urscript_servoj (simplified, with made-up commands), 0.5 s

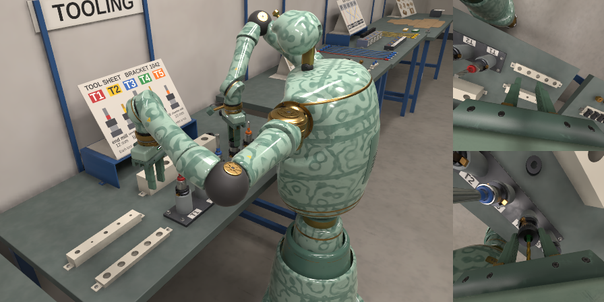R joints 139 3 -125 119 -76 55 28, 348 -13 963, -1 0 -100, 75 -66 0, 41. L joints 106 89 -77 114 151 -138 79, 368 457 1064, 0 0 -100, 0 100 0, 30. Torso joints 289. Base. Camera -165 1118 1602, 38 -79 -48, -91 -42 -4
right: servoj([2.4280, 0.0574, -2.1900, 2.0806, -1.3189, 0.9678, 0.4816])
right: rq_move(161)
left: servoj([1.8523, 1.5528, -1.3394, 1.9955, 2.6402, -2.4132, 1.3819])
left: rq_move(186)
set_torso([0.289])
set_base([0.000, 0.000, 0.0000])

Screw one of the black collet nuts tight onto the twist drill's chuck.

right: servoj([2.4999, -0.0022, -2.2511, 2.0800, -1.2015, 0.8763, 1.4740])
right: rq_move(184)
left: servoj([1.8523, 1.5520, -1.3394, 1.9946, 2.6400, -2.4131, 1.3817])
set_base([0.000, 0.000, -0.0001])
